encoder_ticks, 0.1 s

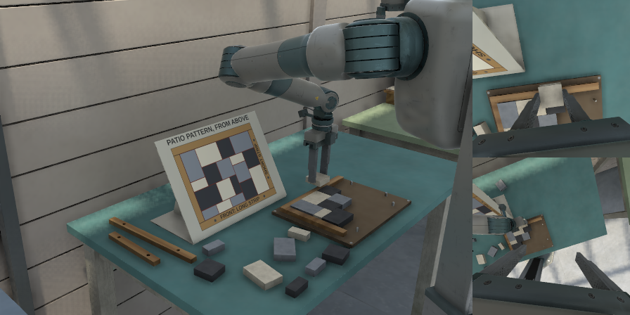R joints 107 38 -84 117 -71 98 -99, 498 -158 1358, 0 0 -100, 0 -100 0, 128. L joints 77 22 -110 101 -109 68 113, 535 65 953, 1 0 -100, 46 -89 1, 57. Torso joints 938. Base. Camera -786 847 1628, 87 -32 -38, -35 -94 1
3266,2485,1090,3382,1246,3165,921,128,2921,2296,793,3193,808,2822,3328,57,938,0,0,2048

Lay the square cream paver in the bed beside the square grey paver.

3266,2485,1090,3382,1246,3165,921,128,2903,2286,784,3309,750,2859,3459,47,938,0,0,2048
